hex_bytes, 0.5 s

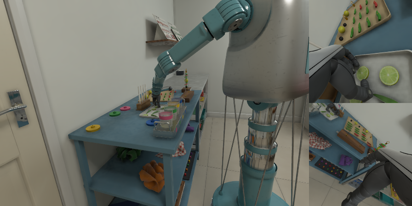R 650 126 1235, 0 100 0, -86 0 51, 96, tips 15 -12 123, 21 106 124, 4 106 125. L -8 372 1157, 1 100 -3, 31 -3 -95, 24, tips 17 -20 106, 16 -74 107, 6 -43 75. Base. Camera 378, -2 28 96, 100 7 0

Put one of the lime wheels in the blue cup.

8008008008008008000008008008008008008008008008008017FE844800800800BE8800800800800800800800800800800800800
